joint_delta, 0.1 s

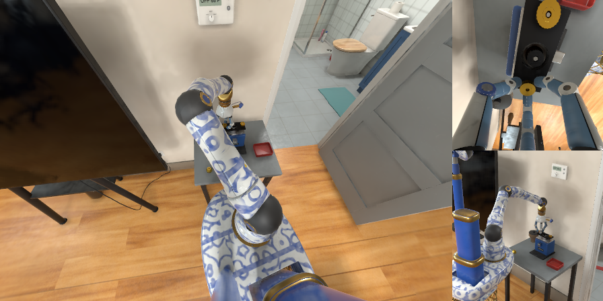R joints -27 53 -56 88 47 65 170, 576 -71 844, 0 0 -100, -87 49 1, 26, tips 0 -20 147, 19 11 147, -18 10 147. Torso joints 465. Base. Camera 7 127 1477, 53 -19 -83, -34 -94 0

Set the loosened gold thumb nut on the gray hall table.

R501500500499500500500482t500505500i496498500m505497500 B500500500
